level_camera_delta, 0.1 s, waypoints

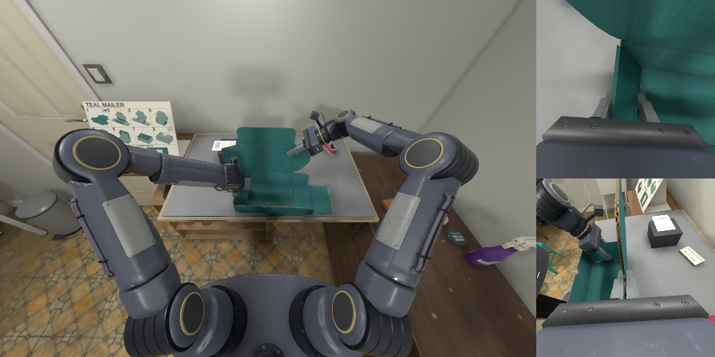R 88 480 536, -82 58 0, 2 3 100, 3. L -114 635 461, 3 90 43, 100 -3 -1, 43. Base. Head 0 50. Camera 1587, 0 77 64, 100 0 0

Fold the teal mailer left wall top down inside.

R502501500499498500498 L491508501498498504467 B500500500
